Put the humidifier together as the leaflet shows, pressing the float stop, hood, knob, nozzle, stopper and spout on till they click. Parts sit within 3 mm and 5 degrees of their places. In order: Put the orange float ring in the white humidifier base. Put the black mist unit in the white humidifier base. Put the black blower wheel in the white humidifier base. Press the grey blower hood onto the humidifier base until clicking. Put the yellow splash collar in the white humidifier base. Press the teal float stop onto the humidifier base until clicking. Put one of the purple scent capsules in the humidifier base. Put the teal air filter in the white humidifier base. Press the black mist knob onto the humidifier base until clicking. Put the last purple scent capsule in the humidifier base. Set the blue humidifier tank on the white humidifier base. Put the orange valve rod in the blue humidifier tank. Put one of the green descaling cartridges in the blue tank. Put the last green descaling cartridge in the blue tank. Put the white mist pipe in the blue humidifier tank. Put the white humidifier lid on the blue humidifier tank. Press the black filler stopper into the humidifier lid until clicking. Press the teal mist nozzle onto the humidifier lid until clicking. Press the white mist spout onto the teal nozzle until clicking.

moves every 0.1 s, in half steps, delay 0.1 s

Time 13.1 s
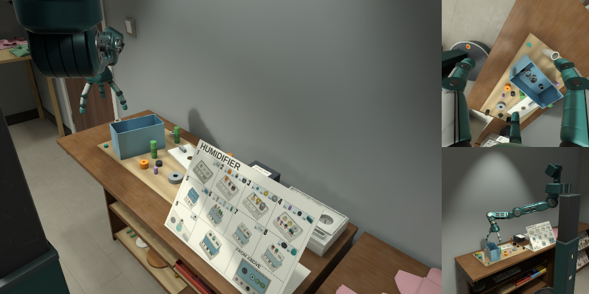C532 R395628525500600500565500576148t500416653i573542653m427542653e418563474

hold
E497490
E491469
E484446
E481438
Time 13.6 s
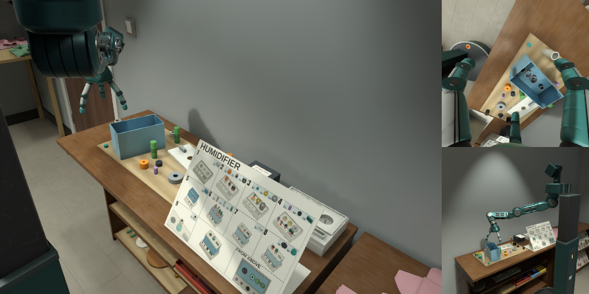C532 R395628525500600500565500576148t500416653i573542653m427542653e418563474

E485452
hold
hold
hold
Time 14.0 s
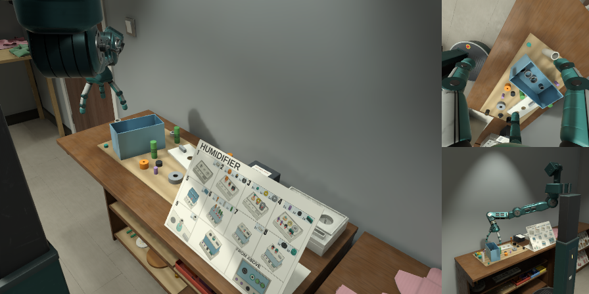C532 R395628525500600500565500576148t500416653i573542653m427542653e418563474

hold
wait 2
R489514499504498502500t500502500i499499500m501499500
R472532498511492504500t500507500i494497500m506497500
R451550492515480505500t500512500i490494500m510494500
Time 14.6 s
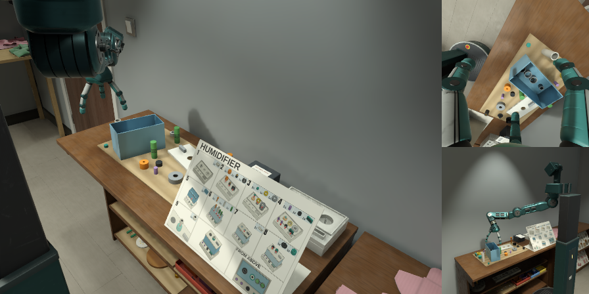C532 R393630525499600502565499576148t500417653i572541653m428541653e417568472

R436558487519470507500t500511500i490494500m510494500
R432562482521460506500t500508500i491495500m509495500
R439560479521452503500t500505500i491495500m509495500
R451550477518448500500t500504500i491495500m509495500
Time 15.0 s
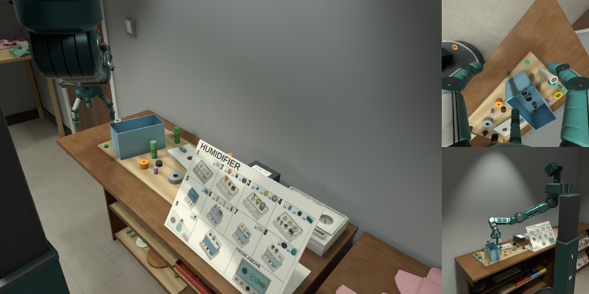C532 R380642523493599515544490589121t500431653i559534653m441534653e410578466

R461544476516446497500t500506500i491495500m509495500
R469538474513446494500t500507500i491495500m509495500
R478536474510446494500t500508500i490494500m510494500
R486532475508448491500t500508500i490494500m510494500
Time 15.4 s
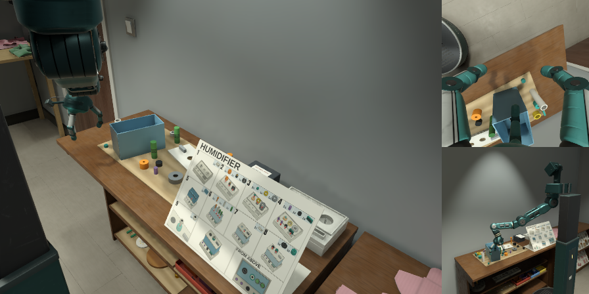C532 R372652518488597522505478597098t500438653i548528653m452528653e404583461

R492532475506448489500t500508500i490494500m510494500
R499530477506446489500t500508500i490494500m510494500
R506528479505446488500t500508500i495497500m505497500
R511528480502446487500t500510500i495497500m505497500
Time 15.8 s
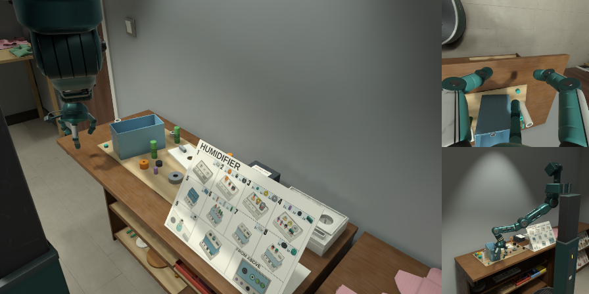C532 R371658513486597522465475590073t500449653i536521653m464521653e401586458

R516528481501448489500t500512500
R521524484501446489500t500507499i488493497m512493497
R528522486499446490500t500502500i499500500m501500500
R538520489499446490500t500504499i498499499m502499499
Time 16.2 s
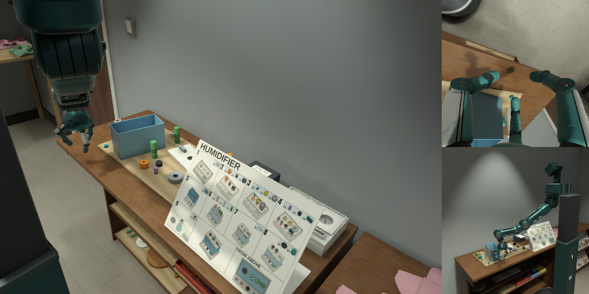C532 R375665509486598516427479565053t500460652i528516652m472516652e401591454

R546520486499446490500t500502500i505503501m495503501
R564522479498446489500
R580522473499448487500
R586512465499448487500
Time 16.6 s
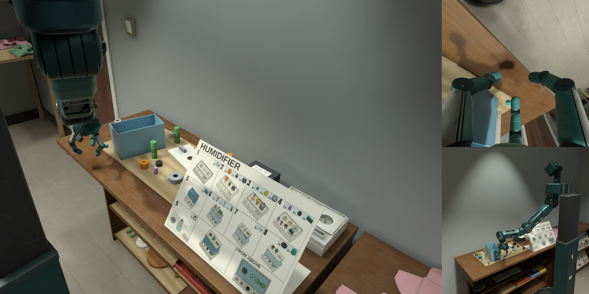C532 R387669505488599510408485536058t500462652i532519652m468518652e408603445

R588498458497448487500
R591486453494450490500
R595480457489458491500
R600474474486478491500
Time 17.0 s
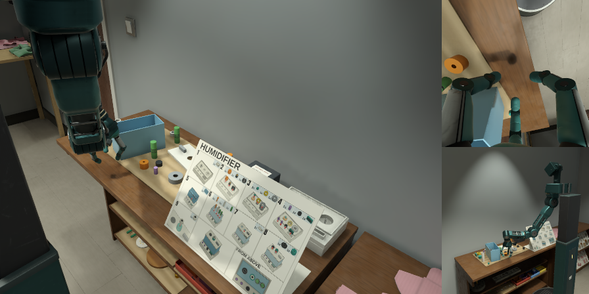C532 R406667496493600504400493500059t500462652i533519653m467519653e418615432

R600472496488498489500
R590482528491518489500
R573498553496530490500
R550524560502532496500
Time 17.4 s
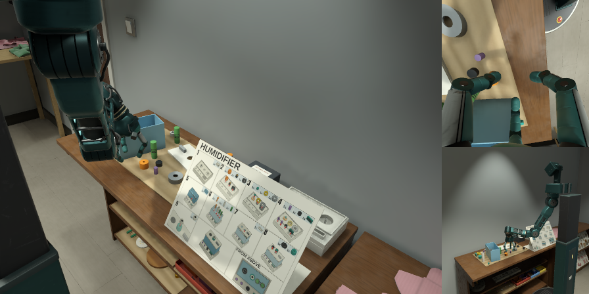C532 R427663498500600496400500503059t500462652i533519653m467519653e424612438

R529548555507526499500
R515554535507516502500
R505544515
R500528503
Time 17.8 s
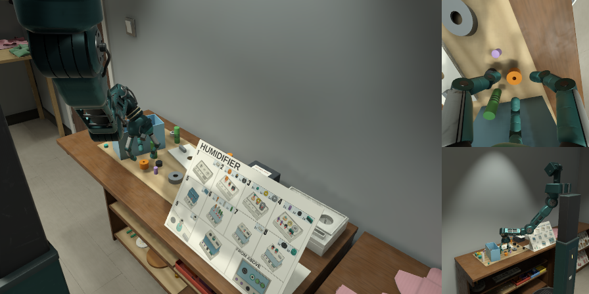C532 R432673507500600499402500519059t500462652i533519653m467519653e425607446

R500512500
R500504500
hold
hold
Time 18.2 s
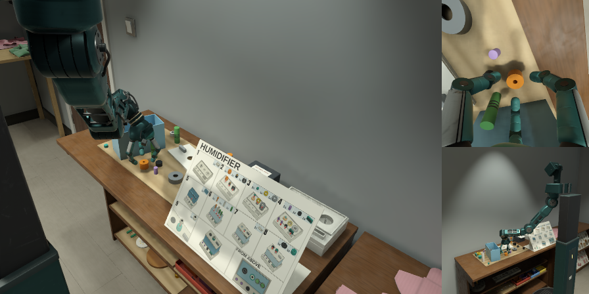C532 R432675507500600500402500519059t500462652i533519653m467519653e425606447

hold
R499506498t500505500i495497500m505497500
R500514500
R498518501t500505500
R500518500t500505500i495497500m505497500
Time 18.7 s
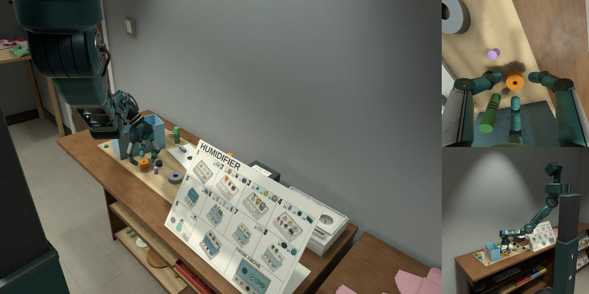C532 R432677507500600500402500519050t500467652i529517653m471517653e425606447

R500516500t500505500
R500510500t500505500i495497500m505497500
R500504500t500505500i495497500m505497500
Rt500505500i495497500m505497500
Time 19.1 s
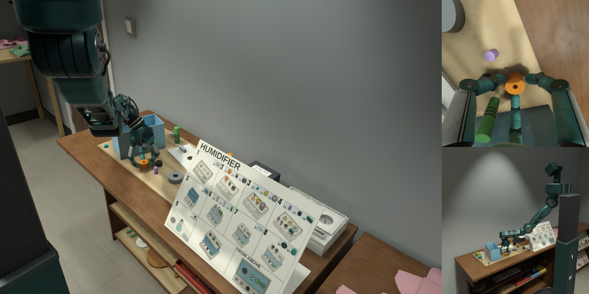C532 R432680508500600500402500519038t500473652i524514653m476514653e425605448

Rt500505500i495497500m505497500
Rt500501500i499499500m501499500
Rt500505497i492495496m508495496
Rt500511495i485491492m515491492
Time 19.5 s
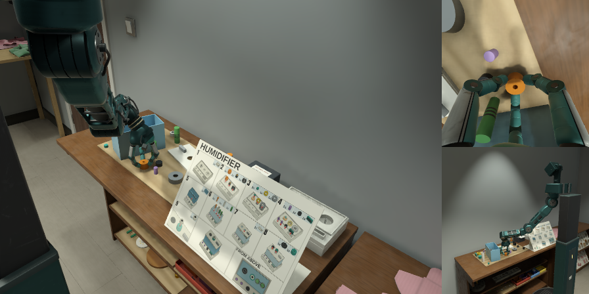C532 R432680508500600500402500519032t500476652i521512653m479512653e425605448

Rt500515493i480489489m520489489
hold
hold
R502480499
R509460498
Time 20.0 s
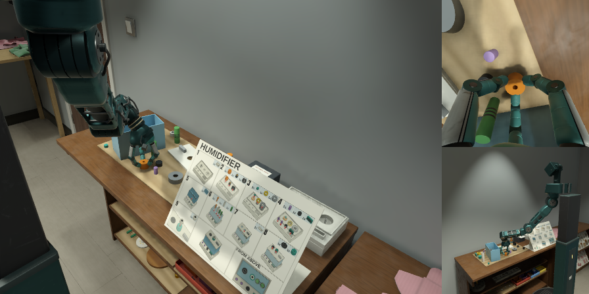C532 R432680507500600500402500519029t500477652i520511652m480511652e425606447

R528446492502502499500
R547438483503506497500
R563432478506508495500
R573430474508508493500
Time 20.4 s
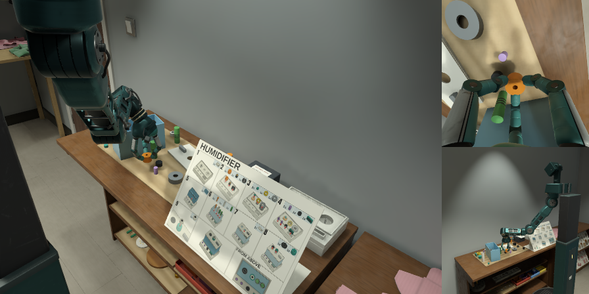C532 R439667505501600502402501521029t500477652i520511652m480511652e429611441

R579430472512510492500
R580430470519510491500
R579434469522512489500
R577438470521512487500
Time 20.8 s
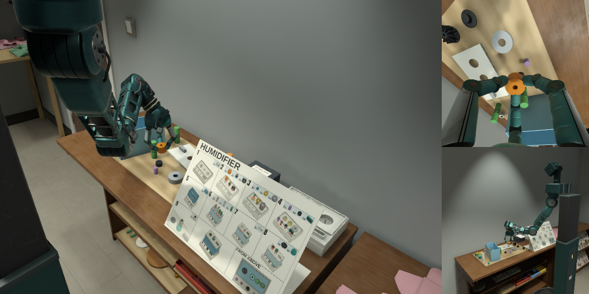C532 R456652500507599513404503528029t500477652i520511652m480511652e435616433

R579438472516512488500
R584436472513512491500
R584438472511512491500
R584440472509514492500
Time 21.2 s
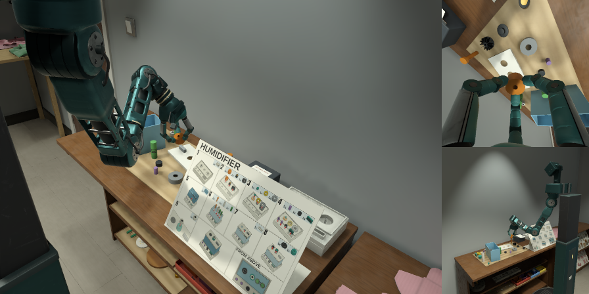C532 R474639493516596524407506537029t500477652i520511652m480511652e440617430

R586438471509514492500
R587438469509512492500
R587442469506512495500
R589446471500512497500
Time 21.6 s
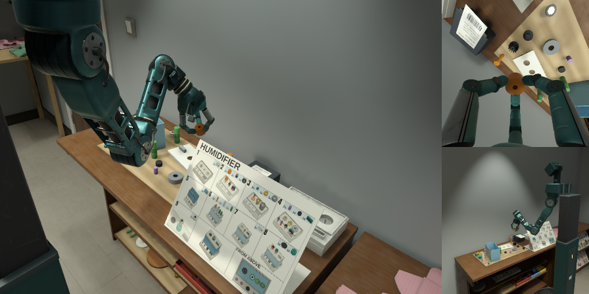C532 R492625487523593529412507546029t500477652i520511652m480511652e448615432

R587450472497510500500
R583456473497510503500
R565474478498508504500
R547492483
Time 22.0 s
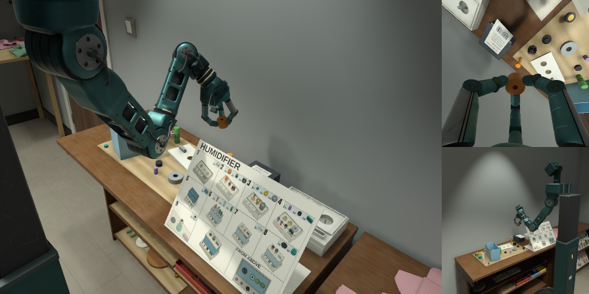C532 R510615481524594526415507553029t500477652i520511652m480511652e459610436

R525500492
hold
R498500501499502498500
hold
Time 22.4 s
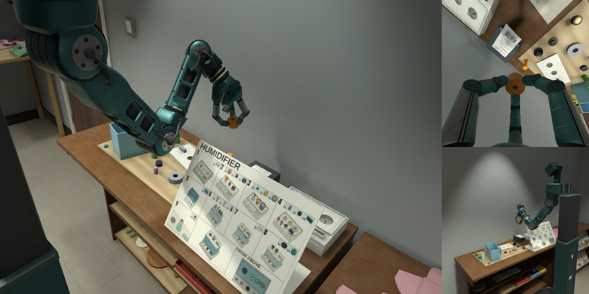C532 R515615480523594525416506554029t500477652i520511652m480511652e461609436

hold
hold
R502490499e502490499
R499474498e502474499
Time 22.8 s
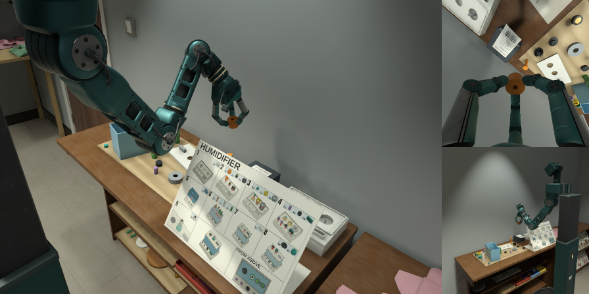C532 R515615480524594525416507554029t500477652i520511652m480511652e461608436

R500458500e501460502
R500450500e503454503
R500450500e503454503
R500456500e501456502
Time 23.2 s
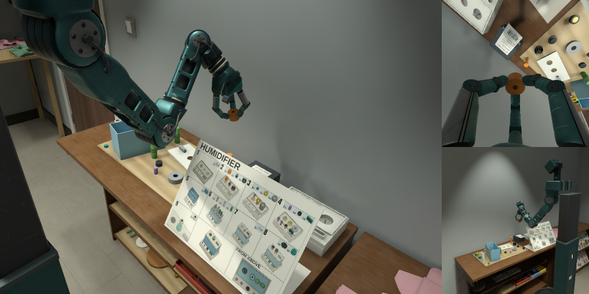C532 R515606480524594525416507554029t500477652i520511652m480511652e461599436

R500470500e498464494
Re498480494
hold
hold
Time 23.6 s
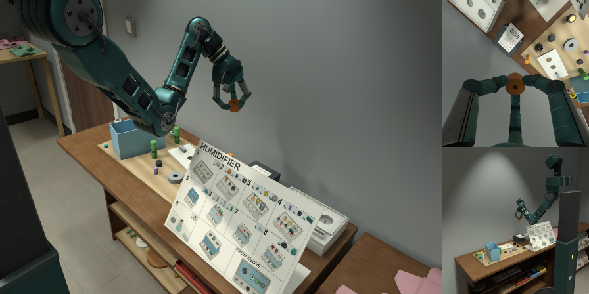C532 R515601480524594525416507554029t500477652i520511652m480511652e461594435

hold
R500498500
B500500499
B500500494
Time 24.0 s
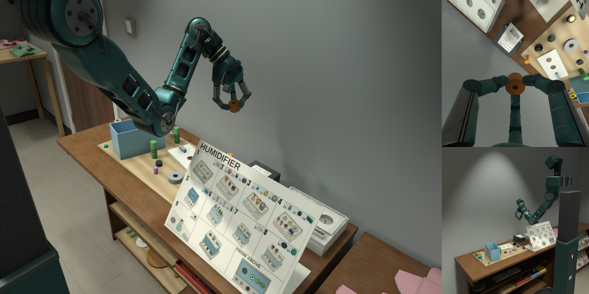C532 R515601480524594525416507554029t500477652i520511652m480511652e461594436

B500500485
Ri482489490m518488490 B500500474
R501500499 B500500464
R503500497i482489490m518488490 B500500455
